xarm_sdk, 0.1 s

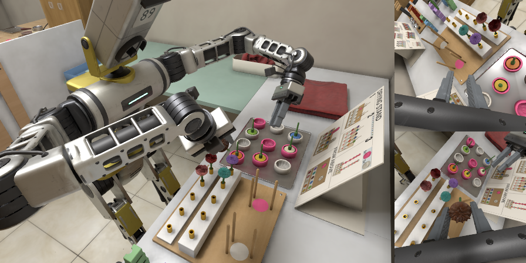R 399 -2 1078, 0 63 -78, 57 64 52, 38. L 449 233 1023, 0 -69 -72, -57 59 -57, 26. Base. Camera 655 -426 1489, -49 63 -60, 81 59 -4
right.set_servo_cartesian([398.9, -2.4, 1078.1, 146.2, -21.0, 151.9])
right.set_gripper_position(297)
left.set_servo_cartesian([449.1, 233.0, 1023.4, -141.6, -23.2, -153.6])
left.set_gripper_position(203)
base.move(0.0, 0.0, 0.0)

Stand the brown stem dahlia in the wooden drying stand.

right.set_servo_cartesian([395.1, -4.0, 1075.3, 155.2, -16.3, 149.0])
right.set_gripper_position(254)
left.set_servo_cartesian([454.3, 259.5, 1010.3, -149.7, -19.0, -150.7])
